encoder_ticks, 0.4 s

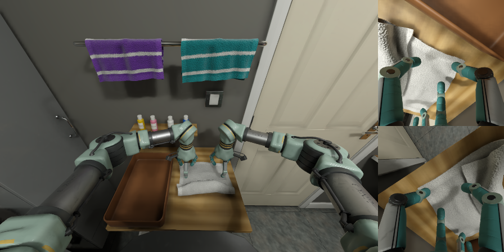R joints 79 32 -90 89 -130 101 86, 541 -169 37, 0 1 -100, -49 87 1, 64, tips 0 -33 147, 46 27 147, -29 17 146. L joints 79 11 -89 78 -135 105 94, 537 13 38, 1 1 -100, 51 86 1, 63, tips 0 33 146, 46 -26 147, -28 -16 147. Torso joints 396. Base. Head 0 35. Camera 116 -1 598, 82 0 -58, 0 -100 0
2949,2413,1026,3055,567,3196,3030,64,0,-33,147,46,27,147,-29,17,146,2942,2175,1037,2941,518,3241,3113,63,0,33,146,46,-26,147,-28,-16,147,396,0,0,2048,2048,2445

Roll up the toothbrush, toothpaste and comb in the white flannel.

2963,2399,1024,3038,568,3206,3022,52,0,-33,147,30,17,147,-29,17,147,2956,2155,1038,2899,529,3244,3088,52,0,33,146,31,-18,147,-29,-17,147,396,0,0,2048,2047,2446
